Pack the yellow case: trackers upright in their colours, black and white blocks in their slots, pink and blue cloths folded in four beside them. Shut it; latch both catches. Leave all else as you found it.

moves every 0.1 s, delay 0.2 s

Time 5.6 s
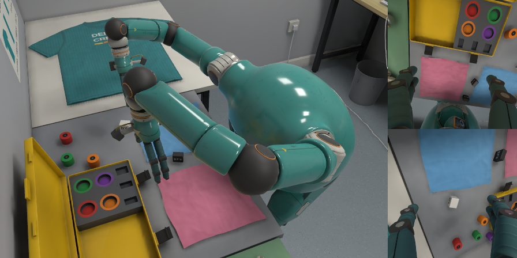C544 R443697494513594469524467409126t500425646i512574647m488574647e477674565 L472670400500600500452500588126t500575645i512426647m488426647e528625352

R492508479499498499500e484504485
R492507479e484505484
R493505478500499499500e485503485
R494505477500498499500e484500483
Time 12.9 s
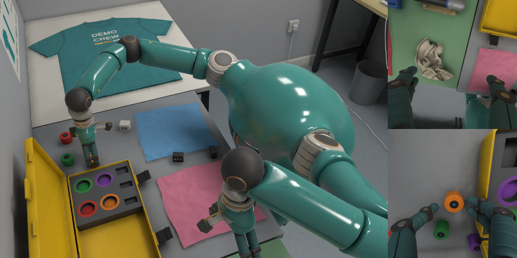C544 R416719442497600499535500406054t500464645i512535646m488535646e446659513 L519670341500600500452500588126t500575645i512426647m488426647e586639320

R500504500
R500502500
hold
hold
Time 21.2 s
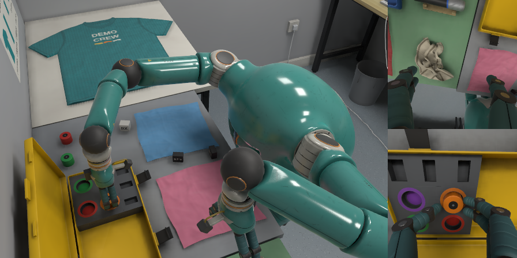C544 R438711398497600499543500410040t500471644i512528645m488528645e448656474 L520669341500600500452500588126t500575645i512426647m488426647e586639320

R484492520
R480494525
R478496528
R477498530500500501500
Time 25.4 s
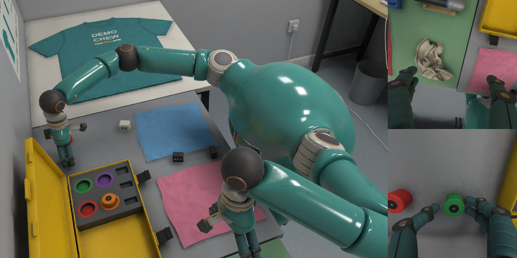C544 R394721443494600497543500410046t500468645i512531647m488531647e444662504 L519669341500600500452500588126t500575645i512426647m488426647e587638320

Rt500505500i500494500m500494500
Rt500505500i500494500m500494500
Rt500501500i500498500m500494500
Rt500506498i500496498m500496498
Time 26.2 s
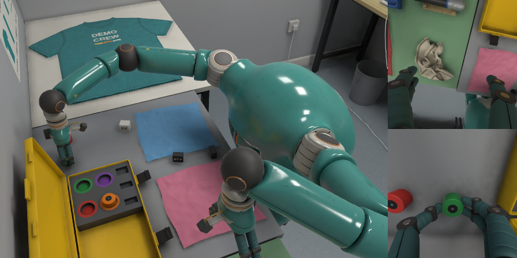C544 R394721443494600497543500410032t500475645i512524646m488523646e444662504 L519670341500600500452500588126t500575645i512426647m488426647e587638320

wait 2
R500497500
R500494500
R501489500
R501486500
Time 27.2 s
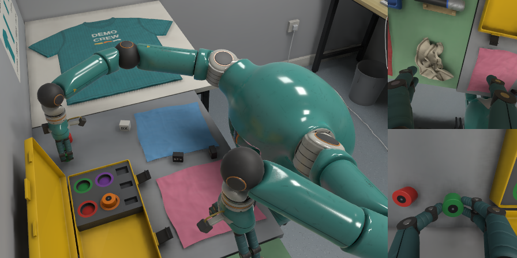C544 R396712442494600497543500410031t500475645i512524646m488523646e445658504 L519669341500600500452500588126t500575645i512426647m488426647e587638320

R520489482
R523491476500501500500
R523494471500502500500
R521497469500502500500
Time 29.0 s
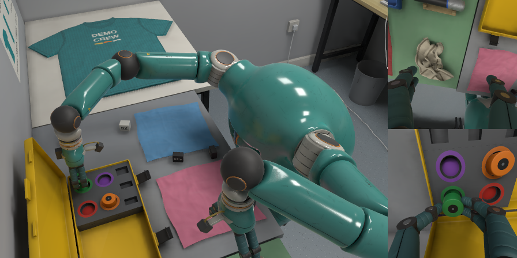C544 R415710412494600498535500406031t500475645i512524646m488523646e446656484 L519669341500600500452500588126t500575645i512426647m488426647e587638321

R500506500
R501507500
R501507500
R500507500
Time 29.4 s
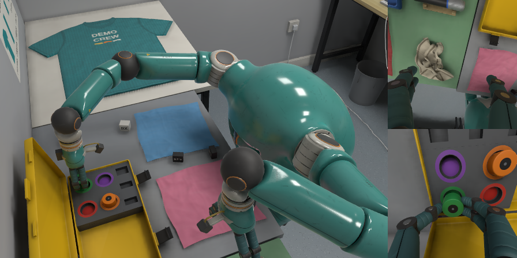C544 R415712412494600498535500406031t500475645i512524646m488523646e446657484 L519669341500600500452500588126t500575645i512426647m488426647e587638321

R499506500
R500505500
R500504500
R499503500
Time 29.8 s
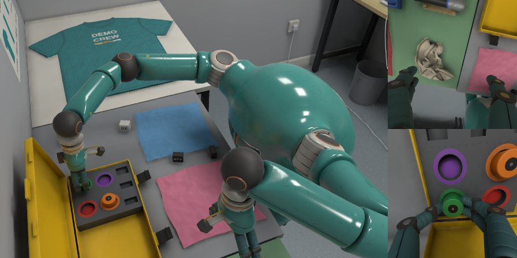C544 R415714412494600498535500406031t500475645i512524646m488523646e445658484 L519669341500600500452500588126t500575645i512426647m488426647e587638321

R500502500
R500502501
hold
hold
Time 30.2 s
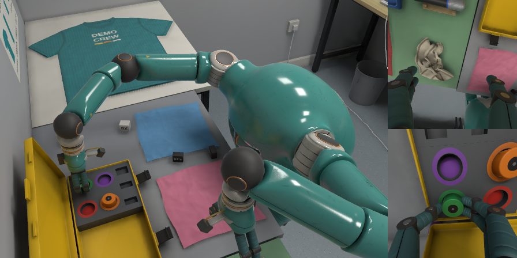C544 R416715412494600497535500406031t500475645i512523646m488523646e445659485 L520669341500600500452500588126t500575645i512426647m488426647e587638321

Rt500508498i500494499m500494499
Rt500501500i500499500m500499500
Rt500499500i500501500m500501500
Rt500497500i500503500m500503500
Rt500497500i500504500m500504500
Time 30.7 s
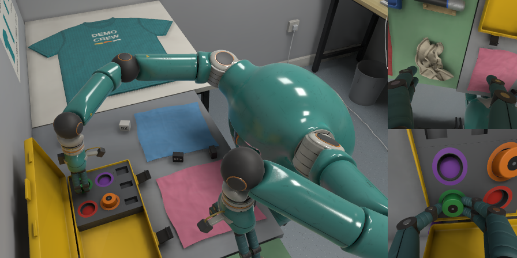C544 R416715412494600497535499406033t500474645i512524646m488524647e445659485 L520669341500600500452500588126t500575645i512426647m488426647e587638321

Rt500493500i500508501m500508500
Rt500493500i500509501m500506500
Rt500493500i500509501
Rt500498500i500508501
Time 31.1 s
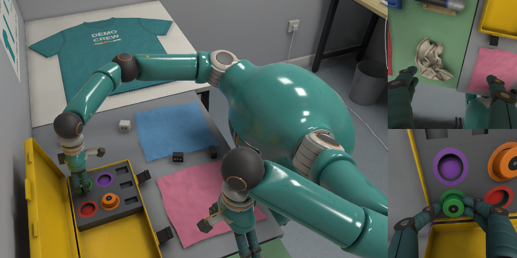C544 R415715412494600497535500406045t500468645i512528646m488531647e445659485 L520669341500600500452500588126t500575645i512426647m488426647e587638321

Ri500507501
Rt500501500i500506501
hold
hold
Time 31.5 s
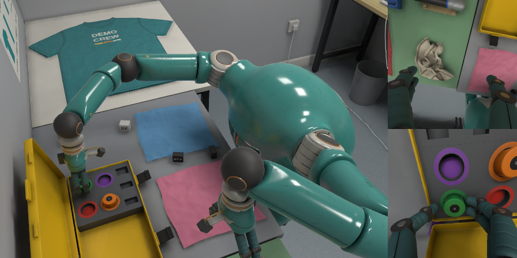C544 R415715412494600497535500406050t500465645i512533646m488532647e445659485 L520669341500600500452500588126t500575645i512426647m488426647e587638321

hold
hold
Ri500503501
hold
Rt500498500i500505501m500503500
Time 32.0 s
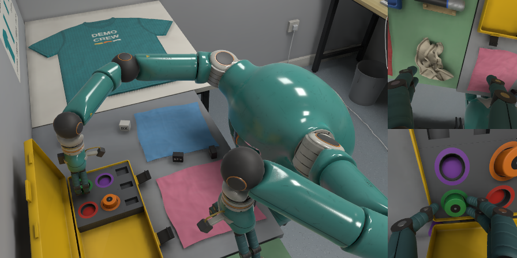C544 R415715412494600497535499406051t500466645i512535646m488532647e445659485 L520669341500600500452500588126t500575645i512426647m488426647e587638321

R500500500i500505501
R500497500t500497500i500505501
R500492500
R499487502i500499500
R497485508i500497499
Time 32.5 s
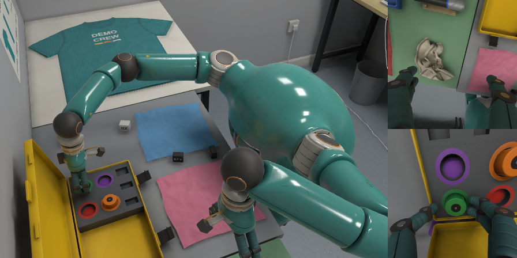C544 R415714412494600498535500406056t500464645i512539647m488535647e445658485 L519670341500600500452500588126t500575645i512426647m488426647e587638321

R495487515
R492490523
R490493530i500499500
R488495535
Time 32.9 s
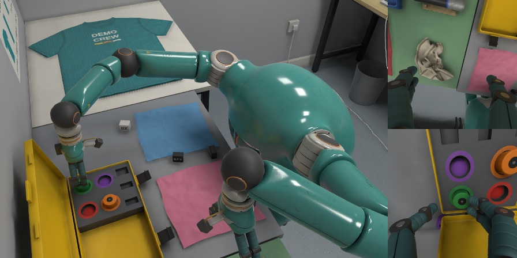C544 R413708419494600498535500406055t500463645i512536647m488535647e445655490 L519669341500600500452500588126t500575645i512426647m488426647e587638321

R486496537
R485498537
R483499537
R481500536
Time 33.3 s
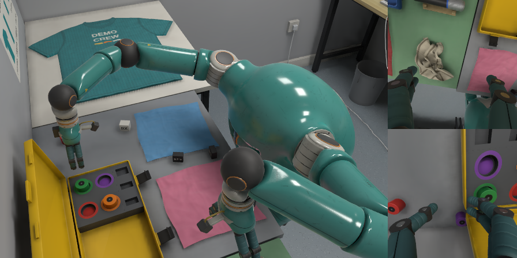C544 R407706434494600497535500406055t500463645i512536647m488535647e445655503 L519669341500600500452500588126t500575645i512426647m488426647e587638321

R479501535
R478502534
R477503533
R477504533
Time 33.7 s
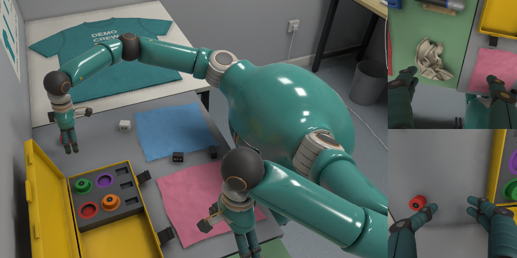C544 R398706450494600497535499407055t500463645i512536647m488535647e446655512 L519669341500600500452500588126t500575645i512426647m488426647e587638321

R478504532501500501500
R481505529
R485506523
R489507515
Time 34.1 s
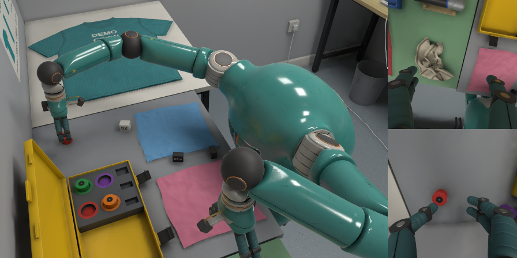C544 R389708464494600498535500407055t500463645i512536647m488535647e447657517 L519669341500600500452500588126t500575645i512426647m488426647e587638321

R493508509
R497507504
R499504501
hold
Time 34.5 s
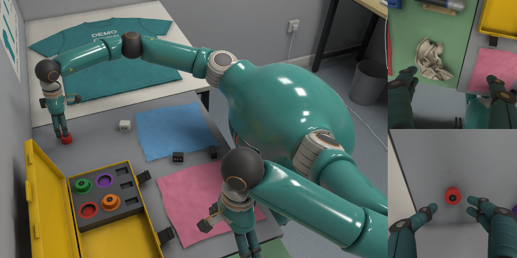C544 R386712468494600498535500407055t500463645i512536647m488535647e447658518 L519669341500600500452500588126t500575645i512426647m488426647e587638321

R500501499
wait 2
R500501500
R501503500
R501506501
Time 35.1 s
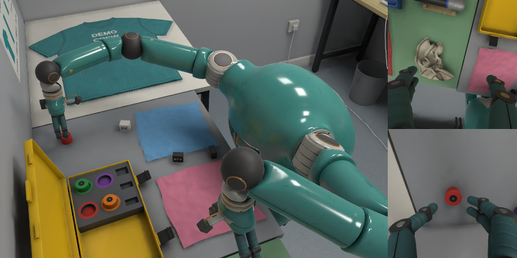C544 R386712468493600498535500406055t500463645i512536647m488535647e447659518 L519669341500600500452500588126t500575645i512426647m488426647e587638321

R501509501e501499502
R501511500
R500511500
R500511500
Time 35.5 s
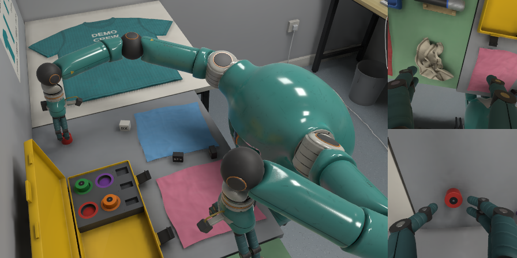C544 R386715468493600498535500406055t500463645i512536647m488535647e447659519 L519669341500600500452500588126t500575645i512426647m488426647e587638321

R500509500
R500506500
R500504500
hold
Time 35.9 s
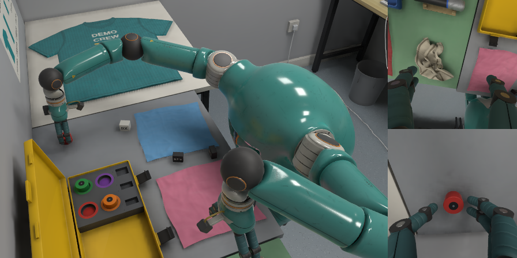C544 R386720468493600498535500406055t500463645i512536647m488535647e447660519 L519670341500600500452500588126t500575645i512426647m488426647e587638321

R500501500
hold
hold
Rt500504500i500496500m500496500
Rt500505500i500495500m500495500
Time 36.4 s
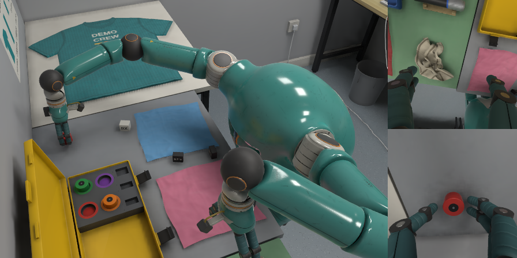C544 R386720468493600498535500406055t500463645i512536647m488535647e447661519 L519669341500600500452500588126t500575645i512426647m488426647e587638321

Ri500495500m500495500
Rt500505500i500495500m500495500
Rt500505500i500495500m500495500
Ri500495500m500494500
Rt500505500i500495500m500494500
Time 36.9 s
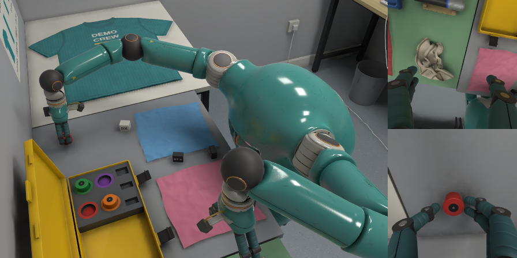C544 R386720468493600498535500406043t500469645i512530647m488529647e447661519 L519669341500600500452500588126t500575645i512426647m488426647e587638321

Rt500505500i500495500m500494500
Ri500495500m500494500
Rt500502499i500498499m500497499
Rt500508498i500494498m500494498
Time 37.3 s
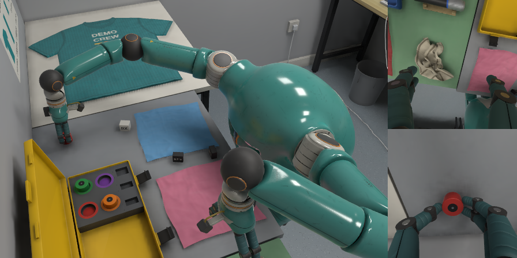C544 R386720468493600498535500406034t500473646i512525647m488523647e447661519 L520669341500600500452500588126t500575645i512426647m488426647e587638321

Rt500514495i500490497m500490496
Rt500516495i500489497m500489496
Rt500516495i500489497m500488496
hold
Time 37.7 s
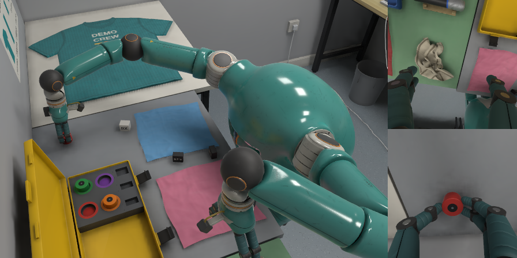C544 R386720468493600498535500406032t500475645i512524646m488522646e447661519 L519669341500600500452500588126t500575645i512426647m488426647e587638321

Ri500488497
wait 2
R500497500
R501494500
R501490501
R501486500
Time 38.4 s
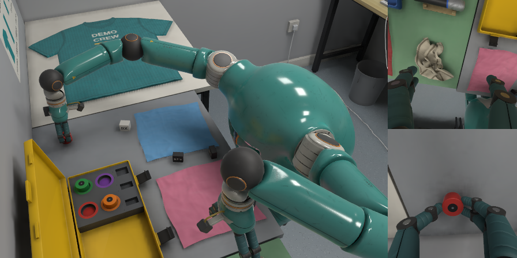C544 R386719468493600498535500406031t500475645i512524646m488522646e447660519 L519669341500600500452500588126t500575645i512426647m488426647e587638321

R504483496
R507483492
R511485485
R515487479
